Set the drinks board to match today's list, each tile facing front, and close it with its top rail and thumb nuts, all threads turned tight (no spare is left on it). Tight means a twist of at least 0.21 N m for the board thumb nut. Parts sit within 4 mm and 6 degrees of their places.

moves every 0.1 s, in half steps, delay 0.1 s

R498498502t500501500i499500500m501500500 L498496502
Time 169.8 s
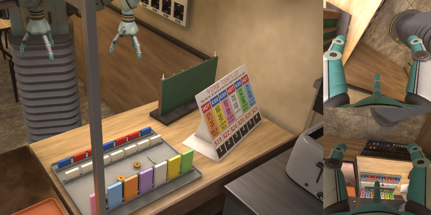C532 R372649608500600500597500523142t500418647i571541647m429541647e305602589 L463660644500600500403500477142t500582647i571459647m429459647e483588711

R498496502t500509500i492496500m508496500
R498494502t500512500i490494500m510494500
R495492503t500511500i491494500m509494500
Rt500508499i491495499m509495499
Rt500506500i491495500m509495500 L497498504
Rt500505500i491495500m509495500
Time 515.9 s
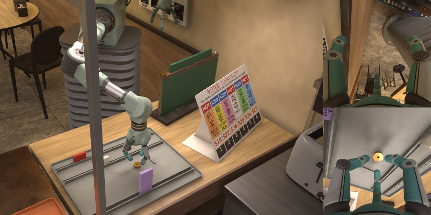C532 R483718518500600500440500580042t500471647i525515647m475514647e424629541 L506659745500600500490500401142t500582647i571459647m429459647e479573804

R488534500
R492538501
R496536501
R498532502
hold
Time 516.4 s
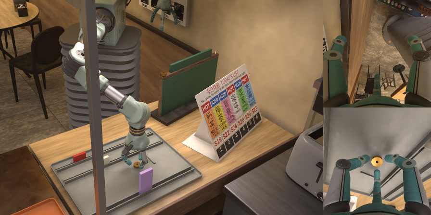C532 R482724517501600500441500581042t500471647i525515647m475514647e425630541 L506659745500600500490500401142t500582647i571459647m429459647e479573804

R498510502
hold
Rt500505500i496498500m504498500
Rt500511500i491494500m510495500
Rt500504499i495497499m504498499
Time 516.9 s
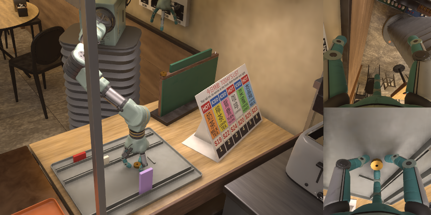C532 R482727517500600500442500581040t500472647i525514647m475514647e426631541 L506659745500600500490500401142t500582647i571459647m429459647e479573804

Rt500506498i491495497m508496497
Rt500504498i491495497m506496497
hold
Rt500504499
Ri495497498m506497498
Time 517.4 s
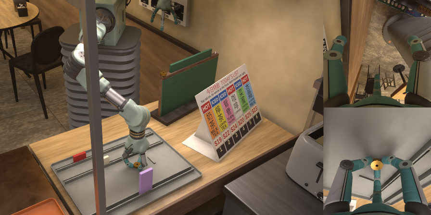C532 R482727517500600500442500581025t500480646i518510645m482511645e427631541 L506659745500600500490500401142t500582647i571459647m429459647e479573804

Rm504497499
Rt500503499i497499499m503498499
hold
hold
R498472502
R501444506
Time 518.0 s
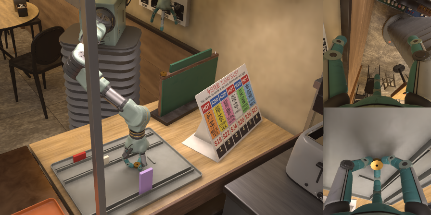C532 R482727517501600500442500581025t500479646i518510646m482511646e426631541 L506659745500600500490500401142t500582647i571459647m429459647e479573804

R510416522
R522400547
R539400576i496498498m505498498
R553408599500502500500t500504499i495497498m505497498
R562416615m506497498
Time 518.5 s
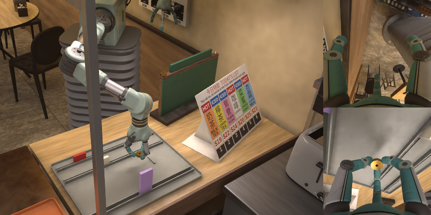C532 R485714522501600500442500581025t500480646i518510646m482511646e422627541 L506659745500600500490500401142t500582647i571459647m429459647e479573804

R567420622500504500500
R567420624500506500500t500504498
R567420624500508500500
R567422626500508500500e577508502 Le502500498
R567422626500510500500
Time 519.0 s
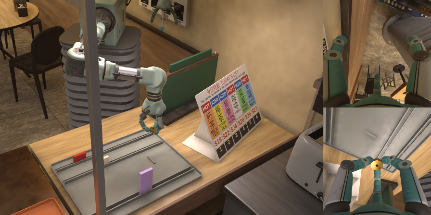C532 R498699544501600500444500583025t500480646i518510646m482511646e428628541 L506660745500600500490500401142t500582647i571459647m429459647e479573804

R567420626500510500500
R567420626500510502500
R567422626500510502500
R567422624500510500500
R567422626500512500500
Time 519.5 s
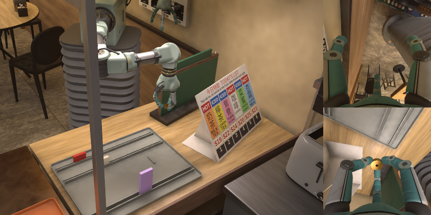C532 R510686566500600500449500586025t500480646i518510646m482511646e446628543 L506659745500600500490500401142t500582647i571459647m429459647e479573804

R567422626500512500500
R567422626500512500500
R567422626502512500500
R567420626500512500500
R567422626500512500500
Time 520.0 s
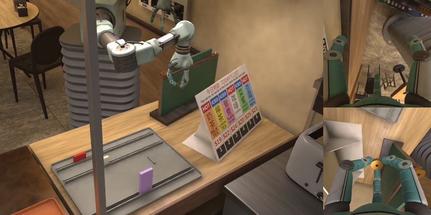C532 R525670591500600500456500590025t500480646i518510646m482511646e470625550 L506660745500600500490500401142t500582647i571459647m429459647e479573804

R567422626500512498500
R567422626500512498500
R567422626500512498500
R567424626500510500500
R568432628500510500500
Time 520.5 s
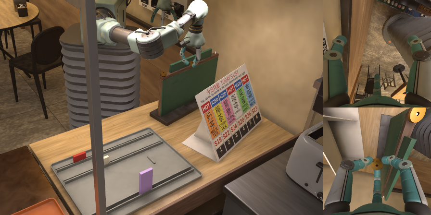C532 R539656615500600500464500593025t500480646i518510646m482511646e492616567 L506660745500600500490500401142t500582647i571459647m429459647e479573804

R570444631500510500500
R571458633500510500500
R573472635500510498500
R573490637500508498500
R573506637500508498500
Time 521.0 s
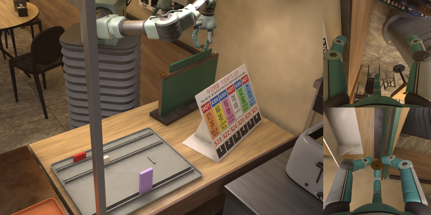C532 R554646640499600499470500595025t500480646i518510646m482511646e508607590 L506660745500600500490500401142t500582647i571459647m429459647e479573804

R571524635
R570540631
R563554621
R556564606i494497498m506496497
R539568574
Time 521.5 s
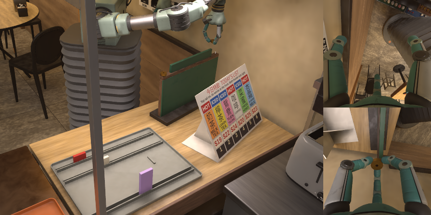C532 R568650665499600499474501596025t500480646i518510646m482511646e518608619 L506660745500600500490500401142t500582647i571459647m429459647e479573804

R524564545
R511546518
Rt500502499i497499498m503497498
hold
hold
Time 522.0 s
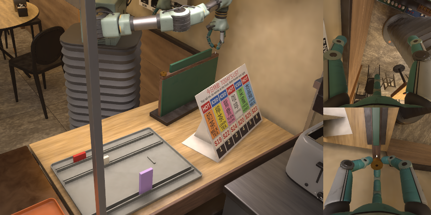C532 R574661675500600499474501596025t500480646i517510646m482510646e520614631 L506660745500600500490500401142t500582647i571459647m429459647e479572804

Ri497499499m504498499
hold
R496498499
hold
R495498495
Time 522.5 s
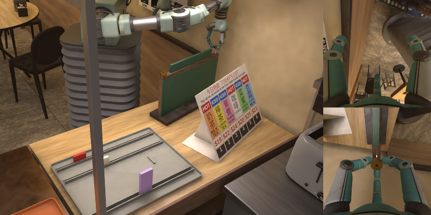C532 R575662676500600499473501596025t500479646i518510646m482510646e520615632 L506660745500600500490500401142t500582647i571459647m429459647e479573804

R495498493
hold
R495498495
hold
hold
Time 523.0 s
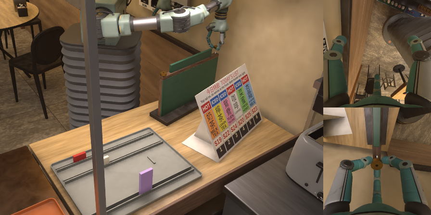C532 R574662675500600499473501596025t500479646i518510646m482510646e520615631 L506660745500600500490500401142t500582647i571459647m429459647e479573804

hold
R494500497
R494504497
R493508495502502498500
R493510495502494498500
R493510495502484498500
R495510495500470500500t500502500i497498499m505498498
